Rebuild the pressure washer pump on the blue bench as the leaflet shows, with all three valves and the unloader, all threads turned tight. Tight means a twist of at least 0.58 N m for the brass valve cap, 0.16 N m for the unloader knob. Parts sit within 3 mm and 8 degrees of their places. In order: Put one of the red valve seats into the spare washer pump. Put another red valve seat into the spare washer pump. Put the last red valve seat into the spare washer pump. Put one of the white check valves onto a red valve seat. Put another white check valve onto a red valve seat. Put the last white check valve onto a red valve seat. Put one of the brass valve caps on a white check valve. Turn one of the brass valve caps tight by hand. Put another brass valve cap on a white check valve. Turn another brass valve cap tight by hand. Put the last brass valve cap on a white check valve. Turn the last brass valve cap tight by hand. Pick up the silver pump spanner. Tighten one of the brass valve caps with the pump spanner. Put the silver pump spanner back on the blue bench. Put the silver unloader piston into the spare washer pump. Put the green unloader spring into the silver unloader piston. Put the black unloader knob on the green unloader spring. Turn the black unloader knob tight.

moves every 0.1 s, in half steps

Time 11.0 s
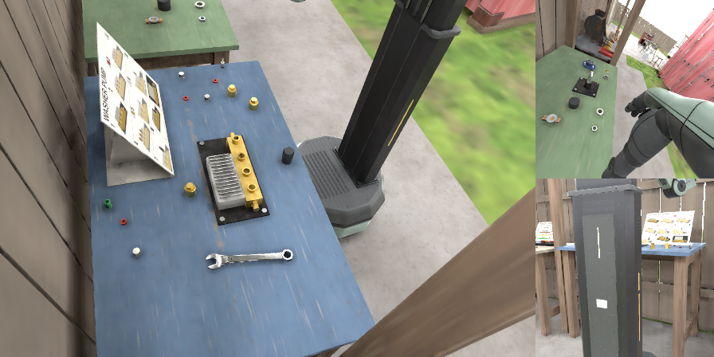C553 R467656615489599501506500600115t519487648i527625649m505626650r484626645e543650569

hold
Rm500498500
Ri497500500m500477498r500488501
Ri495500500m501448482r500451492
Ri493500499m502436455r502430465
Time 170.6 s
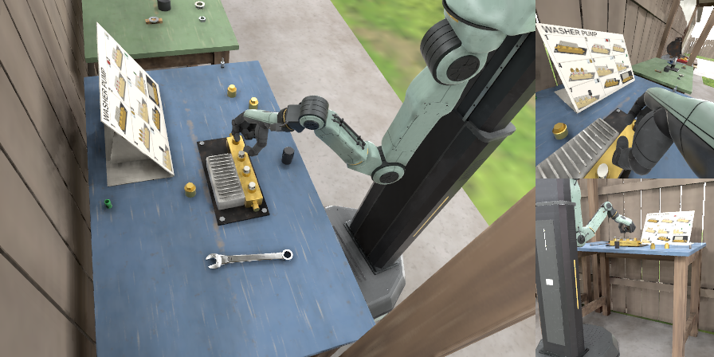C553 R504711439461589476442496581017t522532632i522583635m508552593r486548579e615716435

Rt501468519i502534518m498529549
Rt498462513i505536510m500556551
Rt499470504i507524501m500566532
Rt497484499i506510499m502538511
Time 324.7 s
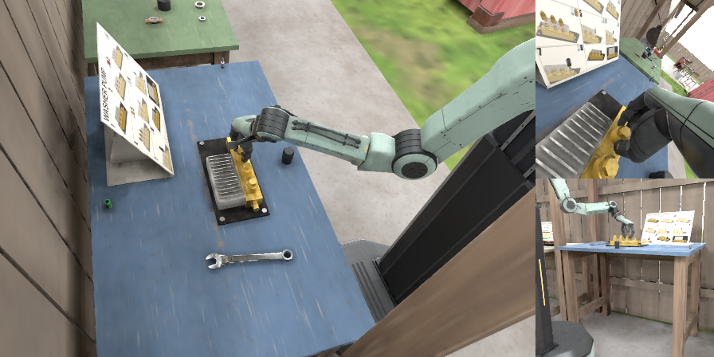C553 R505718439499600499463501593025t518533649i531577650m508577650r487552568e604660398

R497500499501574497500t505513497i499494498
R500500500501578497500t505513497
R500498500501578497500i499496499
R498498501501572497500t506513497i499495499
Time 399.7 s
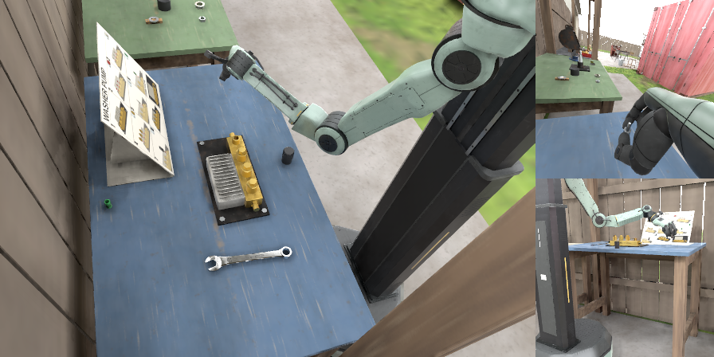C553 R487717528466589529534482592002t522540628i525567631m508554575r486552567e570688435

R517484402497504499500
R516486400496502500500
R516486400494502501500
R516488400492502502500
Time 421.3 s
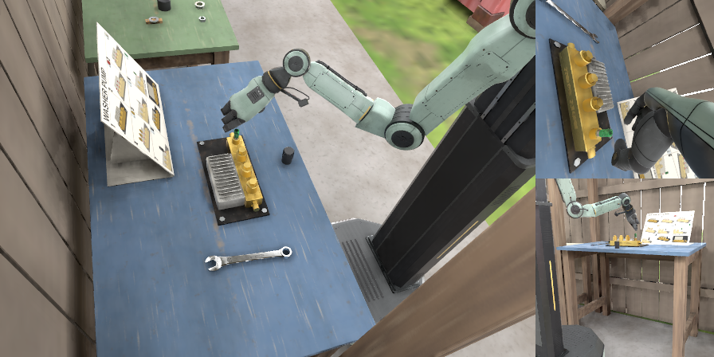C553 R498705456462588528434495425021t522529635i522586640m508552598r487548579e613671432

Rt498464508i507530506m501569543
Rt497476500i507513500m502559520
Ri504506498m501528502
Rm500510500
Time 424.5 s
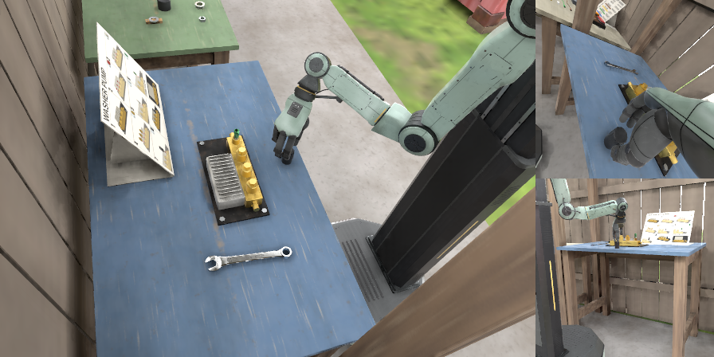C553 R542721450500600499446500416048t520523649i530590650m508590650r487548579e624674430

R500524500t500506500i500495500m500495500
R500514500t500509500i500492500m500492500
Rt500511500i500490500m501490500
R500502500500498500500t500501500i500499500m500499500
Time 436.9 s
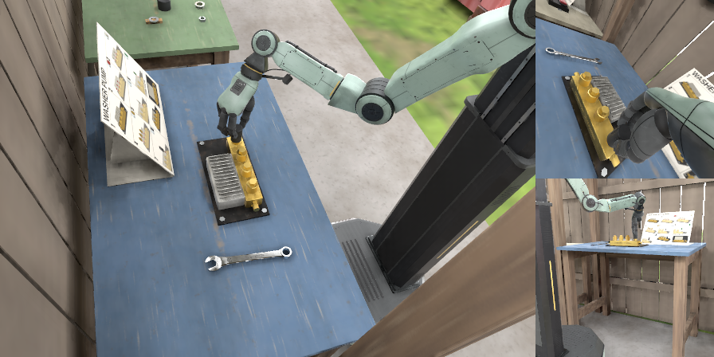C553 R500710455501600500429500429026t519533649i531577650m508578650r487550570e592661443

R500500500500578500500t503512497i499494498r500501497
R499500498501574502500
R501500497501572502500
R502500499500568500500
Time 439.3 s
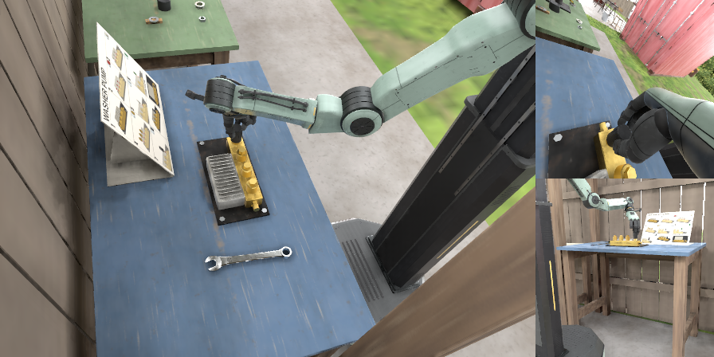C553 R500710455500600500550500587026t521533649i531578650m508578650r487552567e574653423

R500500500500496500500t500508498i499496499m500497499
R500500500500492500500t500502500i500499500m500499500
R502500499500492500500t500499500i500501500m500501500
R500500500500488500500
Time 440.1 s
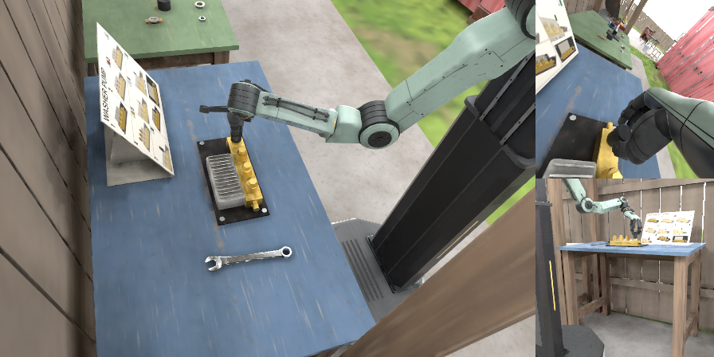C553 R500710455500600500497500600035t520529649i531582650m508582650r487552567e588662422

R503500501498418501500t499497500r500498506
R501500502501422502500m500502500r500499508
R498500501501426502500r500499507
R500500500499428503500r500499506
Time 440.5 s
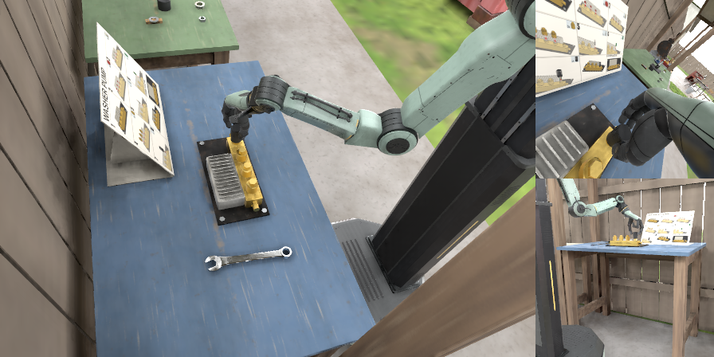C553 R500710455501600500448501586040t520526649i531586650m508586650r487549576e603669424

R500500500499432503500
R500500500499436503500
R500500500498436501500r500500501
R500500500498438501500
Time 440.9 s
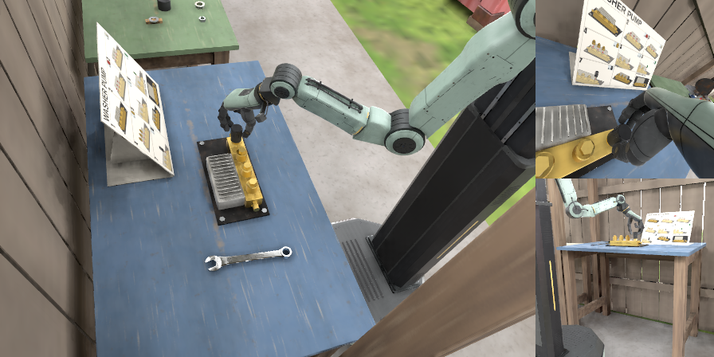C553 R500710455501600500410501544040t519526649i531586650m508586650r487549579e610671426

R498500501499440503500
R498498501499440503500
R500498500498438501500
R500500500497436499500
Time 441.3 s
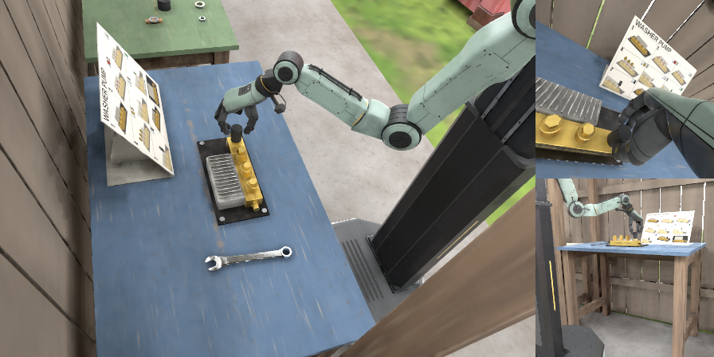C553 R500710455500600501400500505040t519526649i531586650m508586650r487549580e610671430

R500500500497436499500
R498498501498436501500
R498500501500432500500
R500500500499428498500
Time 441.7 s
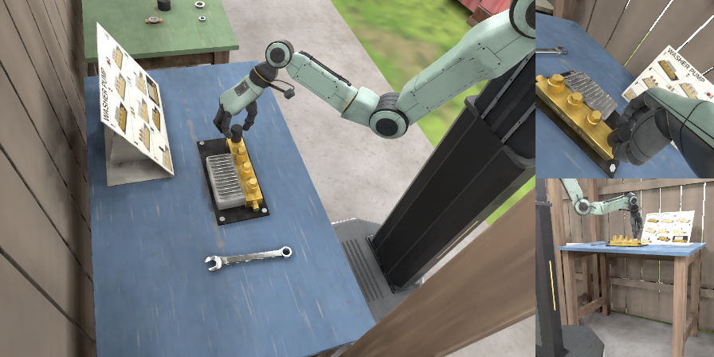C553 R500710455500600501413500450040t519527649i531586650m508586650r487549580e602667437

R500500500497424499500
R498500501497420499500
R498498501499418498500
R500498500499418498500
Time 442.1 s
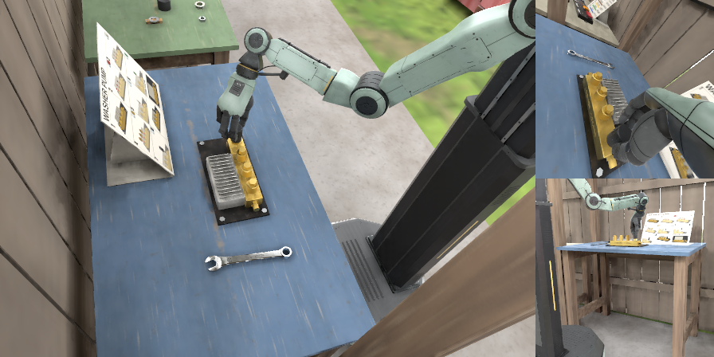C553 R500710455499600501458500409040t519527649i531586650m508586650r487549580e587658446

R500498500499420498500
R500496500499422498500
R502496499501426497500
R502498499501430497500
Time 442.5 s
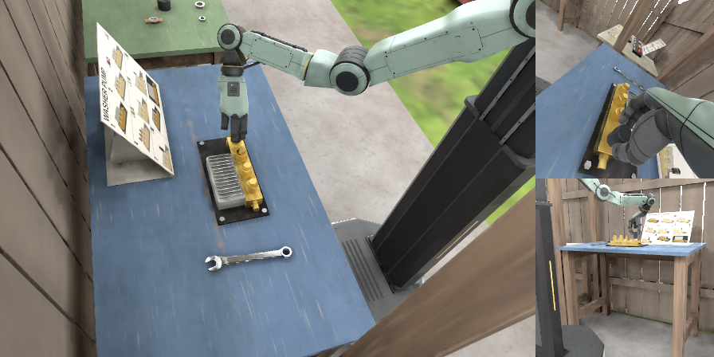C553 R500710455499600500515500401040t519527649i531586650m508586650r487549580e571644450

R499498498501440497500t500503500i499497500m500497500
Rt500506500i499494500m500495500
R502498499500496500500m500495500
R503498501500508500500t500505500i500495500m500495500
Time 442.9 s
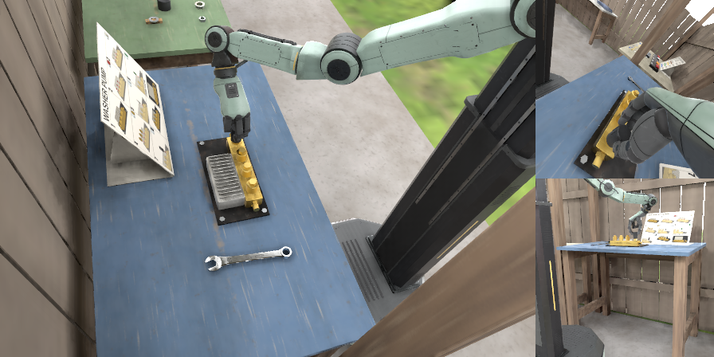C553 R500710455500600500533500406031t519530649i530580650m508581650r487549580e563636451

R502498499500510500500t500500499i500495500m500495500
R499500498500508500500t501504499i500499500m500499500r500500499
R500502500500516500500t501510498i500498499m500498499r500500497
R500500500500540500500t502515497i500497498m499497498r500500496
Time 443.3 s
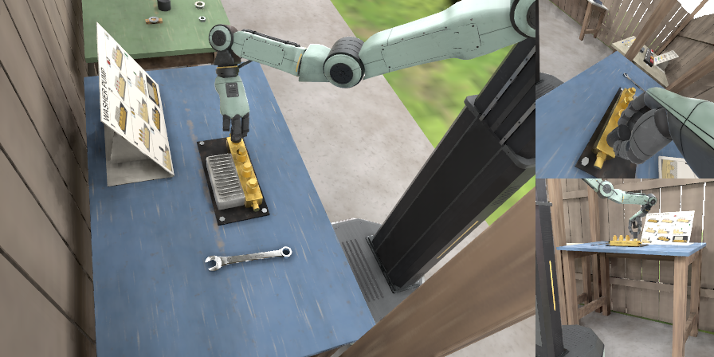C553 R500710455500600500525500403028t519531649i531579650m508579650r487549578e566639451

R502500499500562500500t502512497
R502500499500572500500t502512497i499495499r500500497
R501500497500578500500r500500497
R501500497500582500500m500496499r500500497
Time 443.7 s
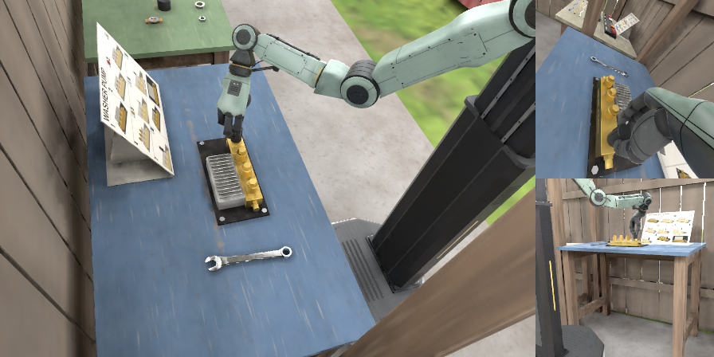C553 R500710456501600501466501406026t519533648i531579650m508579649r487549574e580653448

R501500497498582501500r500501497
R501500497499582503500r500501497
R501500497501582502500
R499500498501578502500r500501497
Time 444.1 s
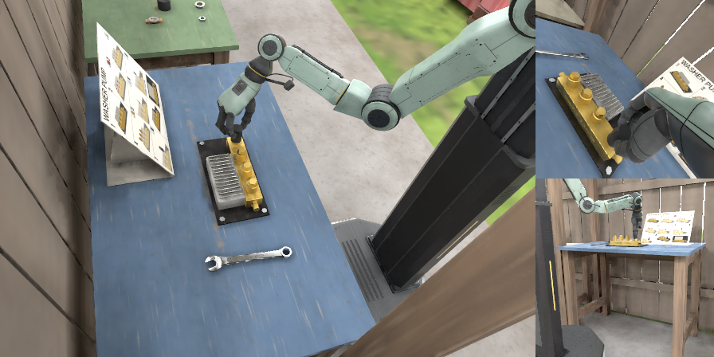C553 R500710455501600500418501443026t518533648i531578650m508579650r487550570e596664441

R499500498501576502500
R499500498501572502500
R499500498501568502500r500501499
R499500498500566500500
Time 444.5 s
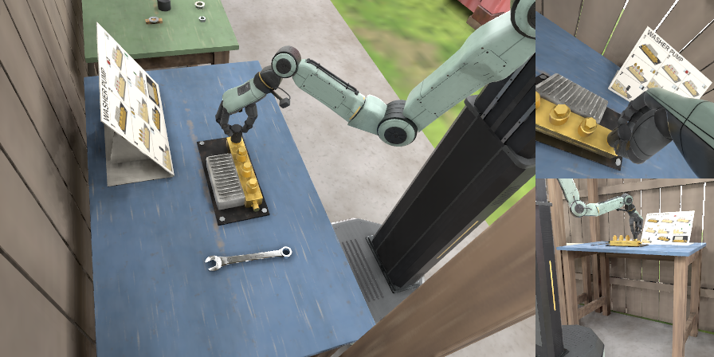C553 R500710455500600499400500493026t518533648i531578650m508579650r487551568e607670433

R499500498502564499500
R499500498503564501500
R499500498503564501500
R500500500500562500500
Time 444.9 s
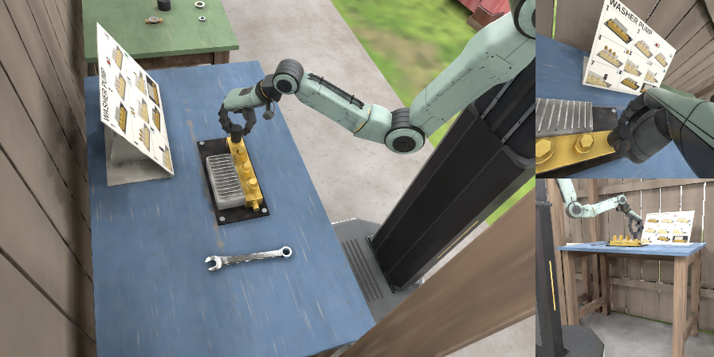C553 R500710455500600499408500540026t518533648i531579650m508579650r487551568e611671428

R500500500500562500500
R499500498502564499500
R499500498502566499500
R500500500502568499500
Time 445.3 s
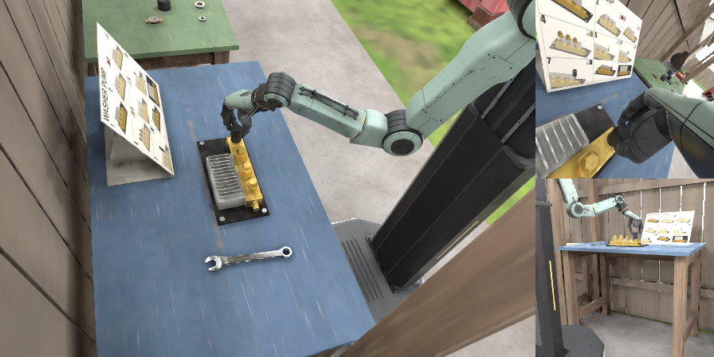C553 R500710455499600499438500579026t519533648i531579650m508579650r487551568e607670425

R498500501502570499500
R498500501501574497500
R500500500501578497500
R500500500501582497500
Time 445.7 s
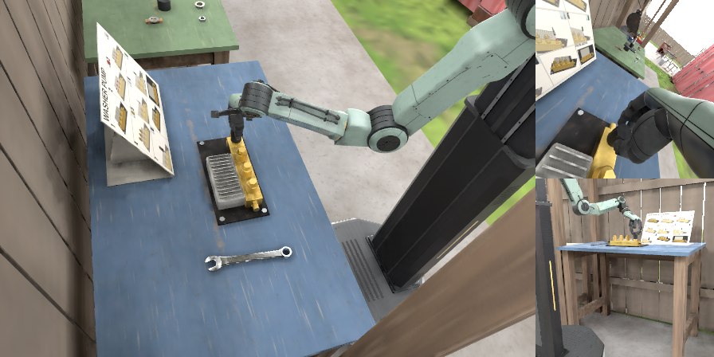C553 R500710455499600500492500600026t519533648i531579650m508578650r487551568e595666422

R500500500499582498500
R500500500499580498500
R500498500499574498500
R501498502501548497500t502510498i499494498
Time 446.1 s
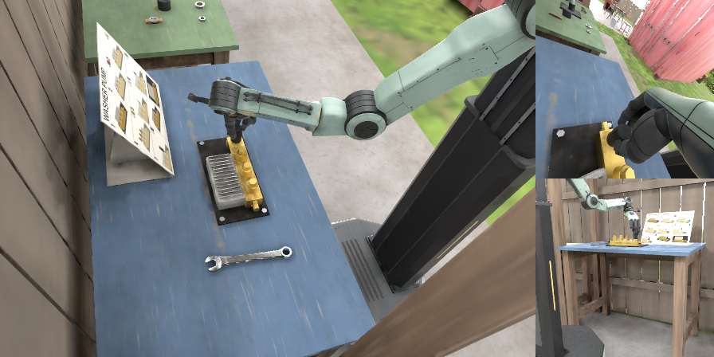C553 R500710455499600500547500588026t519533648i531579650m508578650r487551568e577655422

hold
hold
R503498501498500501500t501507499i499496499m501498499
Rt501508498
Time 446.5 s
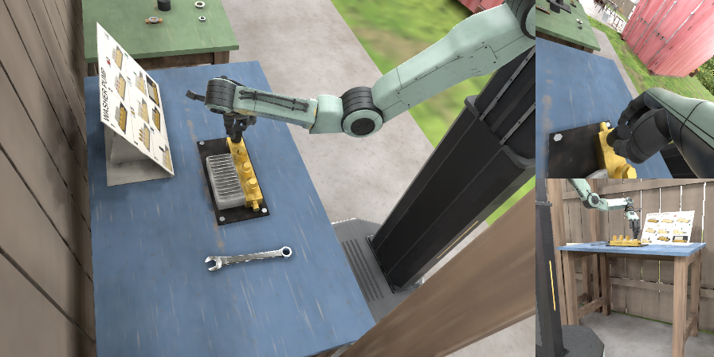C553 R500710455500600500550500587027t519532649i531579650m508578649r487551568e575653423

Rt501510498i499495499
Rt501509498i499496499m500498499
R500498500500498500500t500503500i500498500m500499500
R500500500500494500500t500499500i500501500m499500500
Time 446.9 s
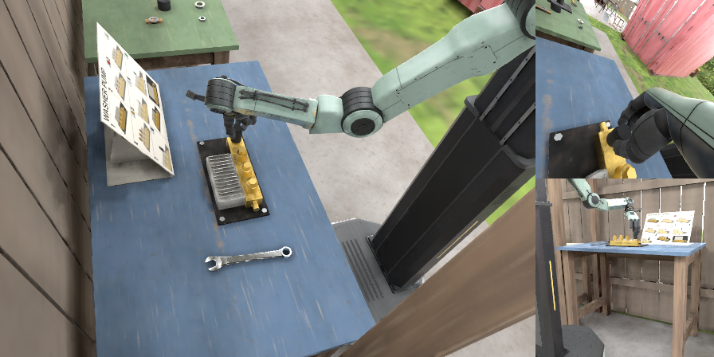C553 R500710455500600500549500587028t519532649i531579650m508579650r487551568e575654423

R500500500500492500500m500501500
R500500500500488500500t500499500i500501500
R500500500500464500500t500499500i500501500m500502500
R500500500500436500500t500497500i500503500m500503500
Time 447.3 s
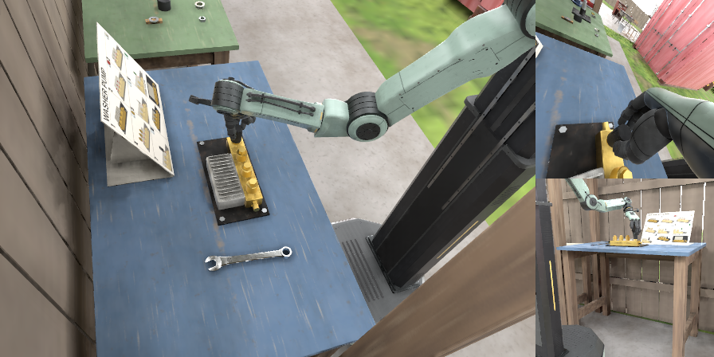C553 R500710455500600499529501596031t519530649i531580650m508580650r487551568e579657422

R502500499500422500500t500496500i500505500m500506500r500499503
R502498499501420502500m500505500r500499506
R503500501501418502500r500499506
R501502502501420502500i500501500r500499507
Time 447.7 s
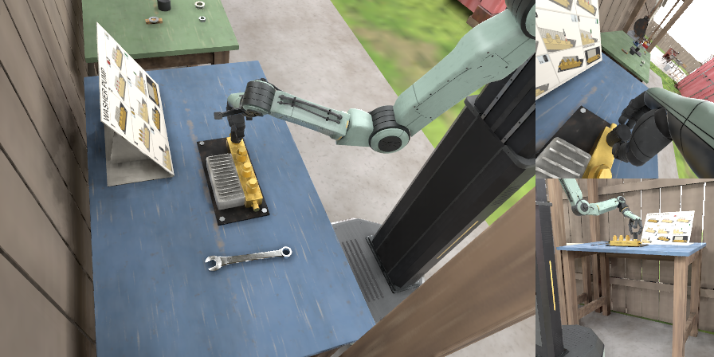C553 R500710455501600500476500597039t519527649i531585650m508586650r487550573e596666423

R500502500499426503500r500499506
R500500500499428503500r500499504
R500500500499432503500r500499502
R500500500499436503500
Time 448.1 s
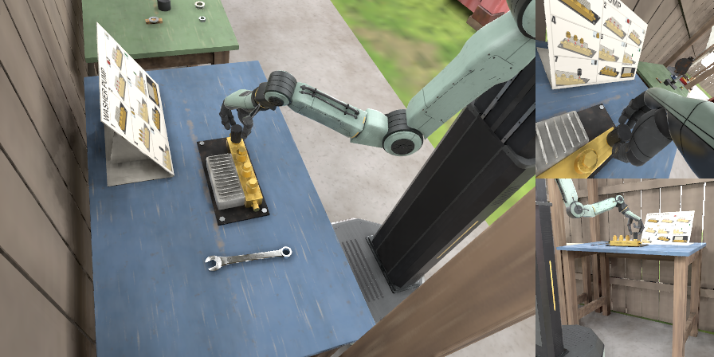C553 R500710455501600500425500566040t519527649i531585650m508586650r487549579e608670425

R500500500498436501500
R500500500500438500500
R498500501498440501500
R499500498498438501500
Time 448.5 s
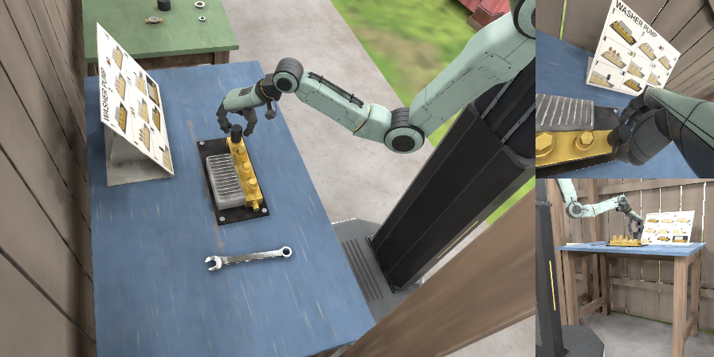C553 R500710455501600500403501524040t519527649i531585650m508586650r487548579e611671428

R500498500498438501500
R500500500498438501500
R498500501498436501500
R498500501498434501500
